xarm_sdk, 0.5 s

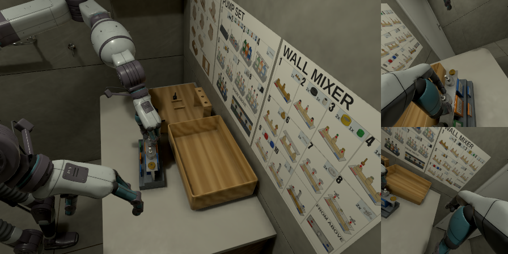R 613 -353 1211, 1 0 -100, 100 0 1, 119, tips 21 -14 152, 30 130 154, 6 130 154. L 697 11 1037, -2 -1 -100, -57 82 0, 16, tips 22 -32 154, 23 -82 154, 9 -55 79. Camera 765 -637 1711, 10 72 -69, 99 -11 2
right.set_servo_cartesian([613.3, -353.3, 1211.0, 179.6, -0.1, 90.1])
right.set_gripper_position(850)
right.move_thumb(21.3, -13.7, 151.9)
right.move_index(29.9, 129.7, 153.6)
right.move_middle(5.8, 130.3, 154.5)
left.set_servo_cartesian([696.8, 10.8, 1037.2, 179.8, -1.0, -145.1])
left.set_gripper_position(115)
left.move_thumb(22.3, -31.8, 154.0)
left.move_index(23.0, -81.8, 154.5)
left.move_middle(9.0, -54.8, 79.3)

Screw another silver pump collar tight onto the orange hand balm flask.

right.set_servo_cartesian([612.6, -354.1, 1210.1, 179.7, -0.1, 90.1])
right.move_thumb(21.2, -13.5, 151.9)
right.move_index(30.0, 129.5, 153.6)
right.move_middle(5.7, 130.2, 154.5)
left.set_servo_cartesian([695.9, 11.5, 1035.1, 179.1, -0.6, -104.9])
left.set_gripper_position(163)
left.move_thumb(21.9, -27.8, 153.3)
left.move_index(22.0, -87.2, 154.5)
left.move_middle(8.9, -54.7, 80.4)
